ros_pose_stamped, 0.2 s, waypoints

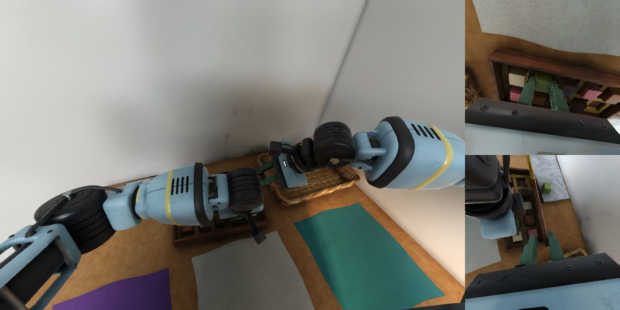R 502 -119 149, 30 55 -78, 90 10 42, 22. L 452 -48 35, 23 3 -97, -12 99 0, 29. Base. Head -6 43. Camera 201 -8 525, 73 -7 -68, -10 -99 0
right_pose: {position: {x: 0.5023, y: -0.1187, z: 0.1487}, orientation: {x: -0.585, y: -0.740, z: -0.327, w: 0.056}}
right_gripper: {position: 0.0224}
left_pose: {position: {x: 0.4515, y: -0.0475, z: 0.0346}, orientation: {x: -0.059, y: 0.992, z: 0.007, w: 0.115}}
left_gripper: {position: 0.0288}
base: {forward: 0.0000, left: 0.0000, turn_left: 0.000}
head: {pan: -0.101, tilt: 0.749}

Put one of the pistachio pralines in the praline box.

right_pose: {position: {x: 0.5023, y: -0.1187, z: 0.1488}, orientation: {x: -0.585, y: -0.740, z: -0.327, w: 0.056}}
left_pose: {position: {x: 0.4515, y: -0.0476, z: 0.0317}, orientation: {x: -0.059, y: 0.992, z: 0.007, w: 0.115}}
left_gripper: {position: 0.0277}
base: {forward: -0.0002, left: -0.0001, turn_left: 0.000}
head: {pan: -0.103, tilt: 0.748}
